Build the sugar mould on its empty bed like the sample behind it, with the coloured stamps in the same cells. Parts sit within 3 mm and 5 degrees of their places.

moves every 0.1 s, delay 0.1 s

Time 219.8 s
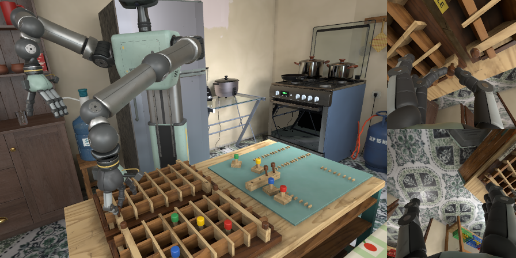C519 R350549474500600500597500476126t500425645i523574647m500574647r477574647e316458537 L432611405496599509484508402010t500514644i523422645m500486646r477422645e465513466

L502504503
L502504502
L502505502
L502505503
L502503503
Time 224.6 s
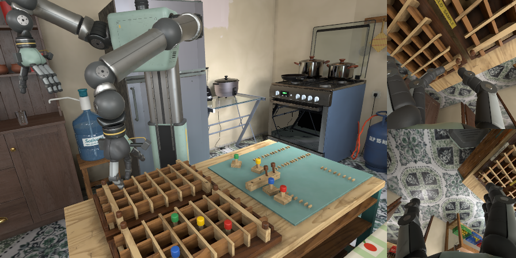C519 R350526474500600500597500476126t500425645i523574647m500574647r477574647e316435537 L441591409497600508484508402025t500522645i523397629m500479647r477398630e479487462

L542530521500500499500
L543524522500500499500
L545519523500500499500
L547514523500500498500
L548507523499500498500
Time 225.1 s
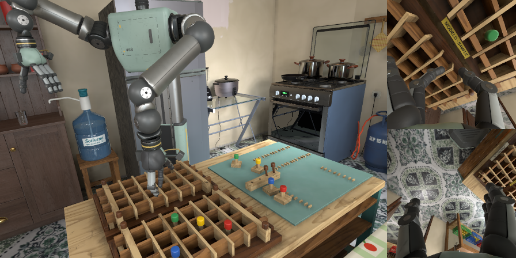C519 R351526474500600500597500476126t500425645i523574647m500574647r477574647e316435537 L464605420499600508484507402026t500523645i523397629m500479647r477398630e505491460

L550503524e543492506
L550500524500500499500e542492509
L549499524500500498500e540493512
L549499524500500498500
L549499524500500498500
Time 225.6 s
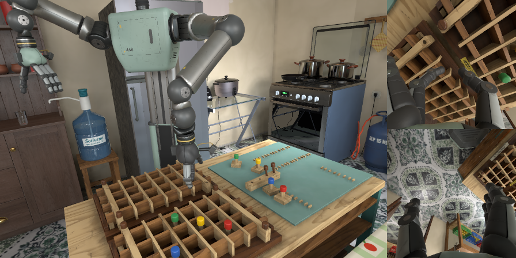C519 R351526474500600500597500476126t500425645i523574647m500574647r477574647e316435537 L491607433502600506484507401026t500523645i523397629m500479647r477398630e530488466

L549500525500500498500e540501522
L548499524e539503525
L550499525500500498500e537498526
L548499524e532495525
L549499524500500498500e533500530
